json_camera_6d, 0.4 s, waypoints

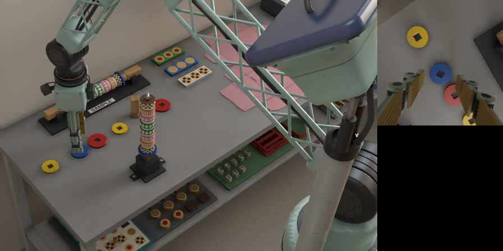R -334 35 1906, -4 70 71, -2 -71 70, 68. Base. Camera 1463, 4 -70 -71
{"arm": {"position": [-0.334, 0.035, 1.906], "rotation": [-0.999, -0.017, -0.038, -0.015, -0.710, 0.704], "gripper": 0.068}, "base": [0.000, 0.000, 0.000]}

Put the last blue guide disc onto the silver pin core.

{"arm": {"position": [-0.338, 0.063, 1.936], "rotation": [-0.998, 0.008, -0.068, -0.053, -0.712, 0.700], "gripper": 0.068}, "base": [0.000, 0.000, 0.000]}
